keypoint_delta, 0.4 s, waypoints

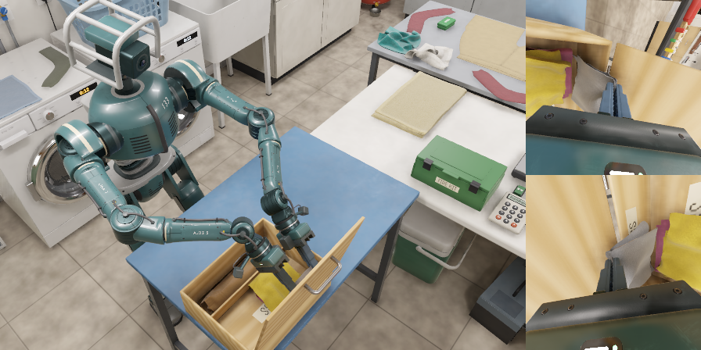R 38 1115 659, 61 66 -43, -49 74 46, 2. L 101 1119 732, 50 67 -55, 51 -74 -44, 4. Base. Camera 2084, -3 72 70, 100 4 0

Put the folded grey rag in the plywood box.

R453539542463550535463535535 L454537544461551532460536533
